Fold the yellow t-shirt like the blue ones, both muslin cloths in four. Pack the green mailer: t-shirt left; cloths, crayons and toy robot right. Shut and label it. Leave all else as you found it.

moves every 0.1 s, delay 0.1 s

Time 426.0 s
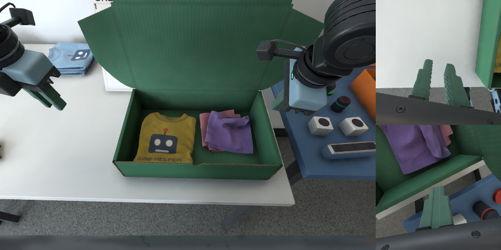C555 R553579320501597526522475594000e622521271 L430575317501599511596502473019e368531265 E500554

R512490493497503501500
R511492494497502501500
R510493494498502500500
R508495495498501500500
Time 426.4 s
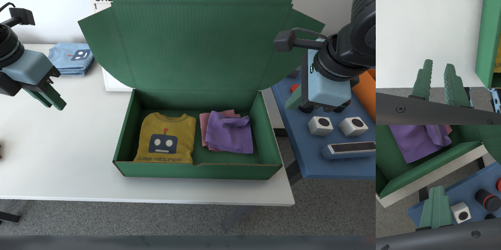C555 R558576317500597522525478594000e625520268 L430574317501599511596502473019e368531265 E500554

R506496496498501500500
R504498499
hold
hold
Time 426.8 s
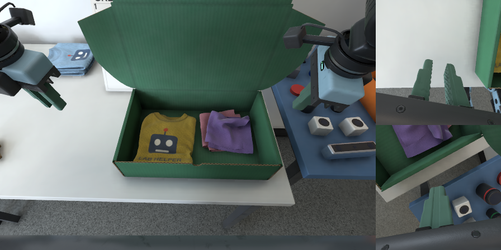C555 R560574316501598520527480594000e627520266 L430574317501599511596502473019e368531265 E500554

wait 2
B500502500
B500504500
B501505500
B501507500
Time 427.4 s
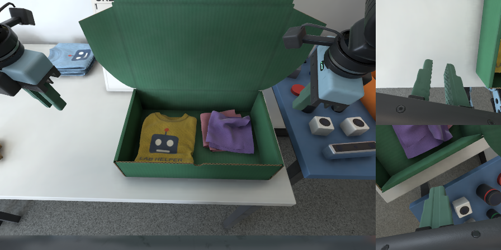C555 R560574316501598520527480594000e627520266 L430574317501599511596503473019e368531265 E500554

B501509500
B501511500
B501512500
B501514500
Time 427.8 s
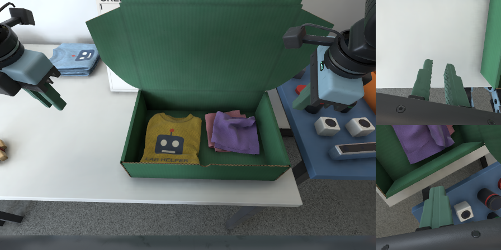C555 R560574316501598520527480594000e627520266 L430574317501599511596502473019e368531265 E500554

B502515500
B502517500
B502519500
B502520500
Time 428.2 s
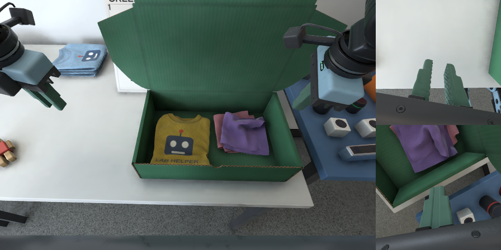C555 R560574316500598520527480594000e627520266 L430574317500599511596503473019e368531265 E500554

B502522500
B502523500
B503525500
B503526501
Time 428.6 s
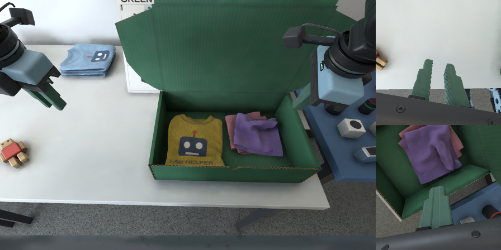C555 R560574316501598520527480594000e628520265 L430574317501599511596502473019e369531265 E500554

B503528501
B503529500
B503530500
B503531500
